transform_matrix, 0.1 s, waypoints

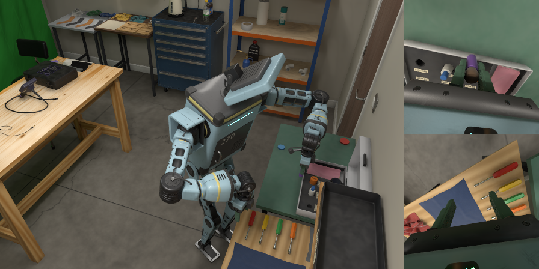R 392 -245 978, 1 0 -100, -21 98 0, 70. L 399 225 944, 0 0 -100, -46 89 0, 24. Base. Camera 959 -985 2192, -58 51 -63, 66 75 0
right matrix: -0.977 -0.215 0.006 0.392 -0.215 0.977 0.003 -0.245 -0.006 0.001 -1.000 0.978; gripper: 0.070
left matrix: -0.887 -0.463 -0.003 0.399 -0.463 0.887 0.001 0.225 0.003 0.002 -1.000 0.944; gripper: 0.024
base: 0.000 0.000 0.000

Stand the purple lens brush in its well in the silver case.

right matrix: -0.977 -0.215 0.006 0.392 -0.215 0.977 0.004 -0.245 -0.007 0.002 -1.000 0.978
left matrix: -0.886 -0.464 0.003 0.434 -0.464 0.886 0.004 0.179 -0.005 0.002 -1.000 0.945; gripper: 0.021
